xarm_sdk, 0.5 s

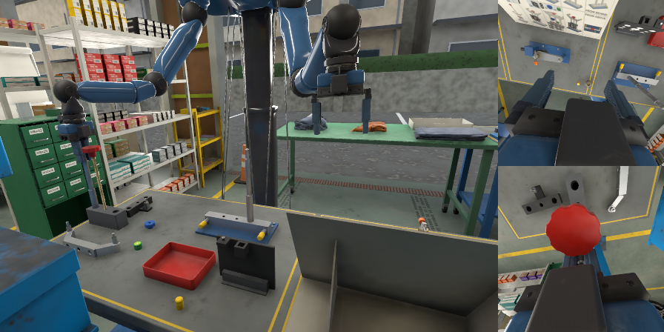R 617 -380 990, 0 0 -100, 100 1 0, 15. L 567 460 1110, 11 6 -99, 0 -100 -6, 94. Base. Camera 1210 512 1231, -87 -39 -31, -39 92 -4
right.set_servo_cartesian([616.6, -380.1, 990.4, -179.9, 0.0, 90.3])
right.set_gripper_position(139)
left.set_servo_cartesian([566.6, 459.9, 1109.8, -176.4, -6.6, -0.4])
left.set_gripper_position(850)
base.move(0.0, 0.0, 0.0)

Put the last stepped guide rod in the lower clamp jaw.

right.set_servo_cartesian([610.8, -379.7, 1048.9, -180.6, 0.4, 91.3])
right.set_gripper_position(3)
left.set_servo_cartesian([565.6, 460.5, 1110.2, -176.4, -6.6, -0.3])
base.move(0.1, -0.1, 0.0)
